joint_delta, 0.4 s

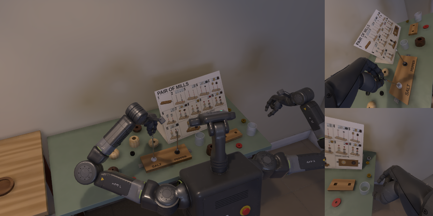R joints 118 107 -66 113 -77 83 -146, 371 -471 175, 12 37 -92, 95 -30 0, 16, tips 15 25 124, 15 69 125, 6 44 74, -10 40 66, -21 39 59. L joints 114 53 -54 119 100 -93 30, 423 158 212, 0 0 -100, -76 65 0, 0, tips 15 -37 124, 24 -57 126, 6 -47 124, -10 -41 59, -21 -41 54. Torso joints 136. Base. Camera -531 452 1164, 73 -27 -63, -36 -93 -2

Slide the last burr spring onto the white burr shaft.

R500500500500500500500499t500500500i500500500m500500500r500500500l500500499 L497505501507500502502499t501495499i499505498m500500499r500500501l500501500 B500500500
